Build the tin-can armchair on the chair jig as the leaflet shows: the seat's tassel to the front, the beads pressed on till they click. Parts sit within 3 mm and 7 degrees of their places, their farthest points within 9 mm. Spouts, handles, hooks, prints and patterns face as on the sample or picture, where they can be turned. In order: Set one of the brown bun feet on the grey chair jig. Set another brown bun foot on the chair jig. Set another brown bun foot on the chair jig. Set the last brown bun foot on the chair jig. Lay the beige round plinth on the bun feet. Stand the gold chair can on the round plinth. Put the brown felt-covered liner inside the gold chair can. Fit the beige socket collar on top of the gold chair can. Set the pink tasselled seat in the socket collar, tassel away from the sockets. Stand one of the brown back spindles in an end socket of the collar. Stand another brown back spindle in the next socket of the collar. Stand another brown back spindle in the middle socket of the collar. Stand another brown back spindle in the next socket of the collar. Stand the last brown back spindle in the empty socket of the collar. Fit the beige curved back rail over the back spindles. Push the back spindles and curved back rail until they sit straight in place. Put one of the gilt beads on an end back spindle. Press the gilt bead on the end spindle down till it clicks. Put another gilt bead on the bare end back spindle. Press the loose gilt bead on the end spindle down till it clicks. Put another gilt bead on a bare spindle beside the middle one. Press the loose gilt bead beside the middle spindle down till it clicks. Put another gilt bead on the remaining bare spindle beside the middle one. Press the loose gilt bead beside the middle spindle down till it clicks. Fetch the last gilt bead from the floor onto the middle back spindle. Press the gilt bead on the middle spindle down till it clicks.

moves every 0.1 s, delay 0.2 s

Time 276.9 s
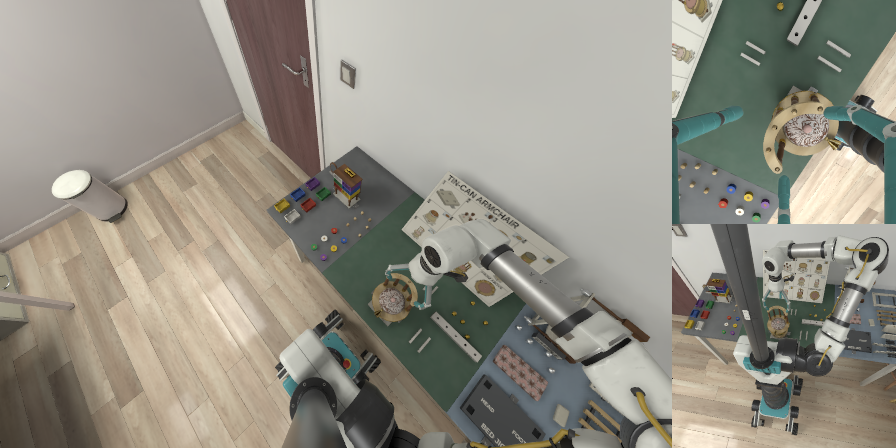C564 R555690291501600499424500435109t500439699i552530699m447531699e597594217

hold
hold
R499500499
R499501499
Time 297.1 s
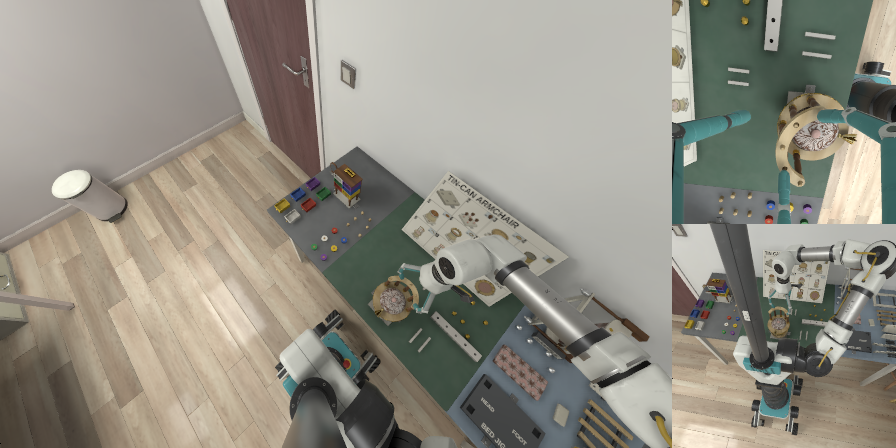C564 R562694288498600502405499468091t500448700i545526698m454526699e600594211

R500509499501500498500i500500502
hold
Ri500500503m502499501
hold
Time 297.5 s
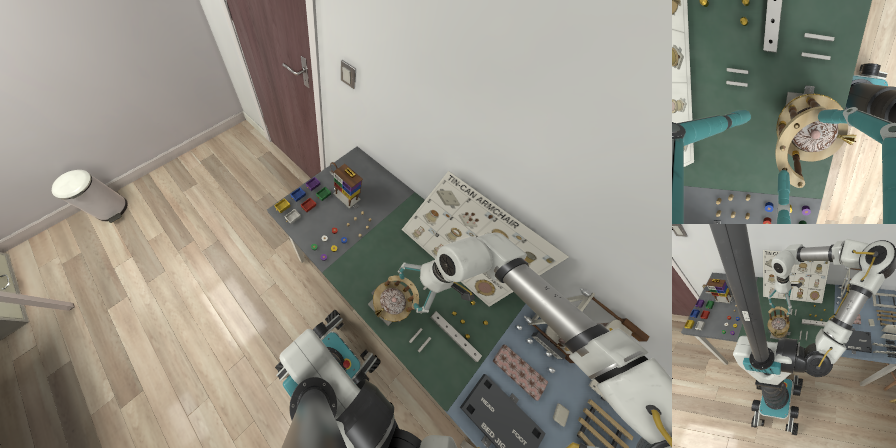C564 R562695288498600501405498467091t500448700i545526698m454526699e600594212

hold
Ri501499503
hold
R499506500
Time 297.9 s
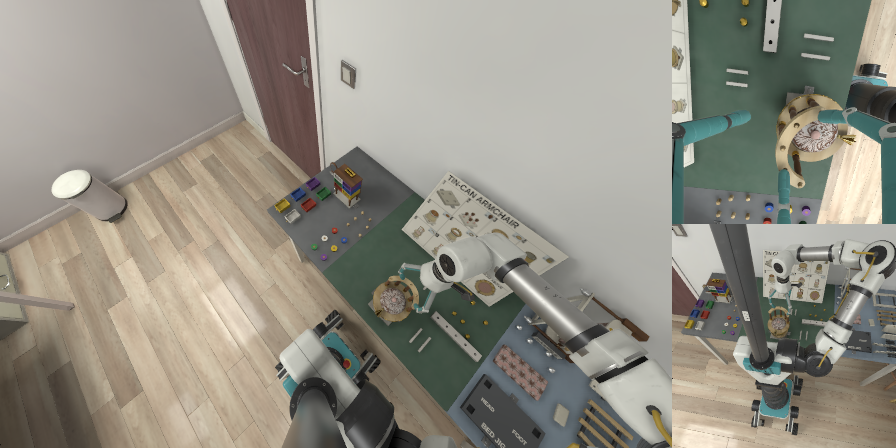C564 R562695288498600500405498468090t500448700i545526699m455526699e600594212

R499502500
R499497499502497498500
R498492500502494498500
R496489503502487499500i499499501m499500501
R493487508501481499500t500502500i499500500m501500500
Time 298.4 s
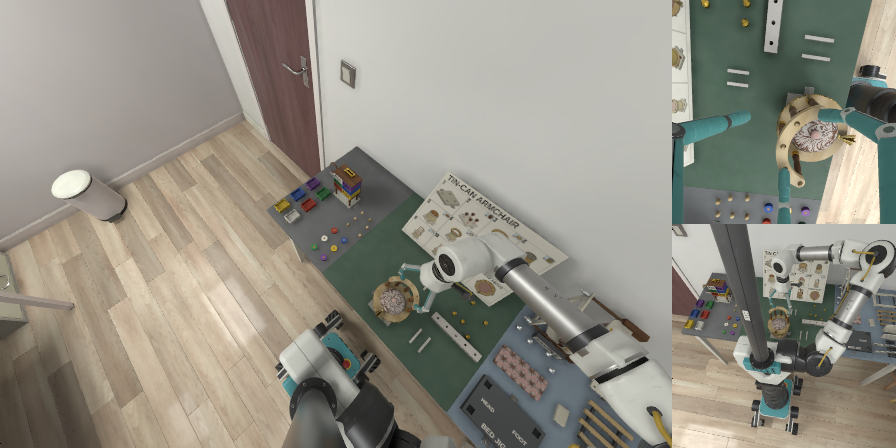C564 R562694287498600500406499466090t500448700i546526701m456525700e599594211

R491492511500479499500t500504500i497499498m505497499
R491498512500482499500t500511499i488493497m515492497
R493500509500488500500t500501500i499500499m501499500
Rt500497500m495503500
